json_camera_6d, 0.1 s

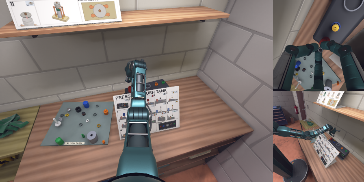R -37 -81 850, -11 44 89, 31 87 -39, 8, tips 0 -9 150, 12 7 153, -12 7 152. Base. Camera 786, 0 -71 -70
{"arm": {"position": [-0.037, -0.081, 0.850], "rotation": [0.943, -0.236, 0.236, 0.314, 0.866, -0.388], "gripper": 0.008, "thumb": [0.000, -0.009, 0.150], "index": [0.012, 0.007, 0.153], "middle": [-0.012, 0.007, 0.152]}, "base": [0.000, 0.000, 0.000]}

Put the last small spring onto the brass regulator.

{"arm": {"position": [0.005, -0.068, 0.862], "rotation": [0.956, -0.206, 0.207, 0.275, 0.875, -0.398], "gripper": 0.000, "thumb": [0.000, -0.009, 0.150], "index": [0.005, 0.003, 0.149], "middle": [-0.007, 0.004, 0.149]}, "base": [0.000, 0.000, 0.000]}
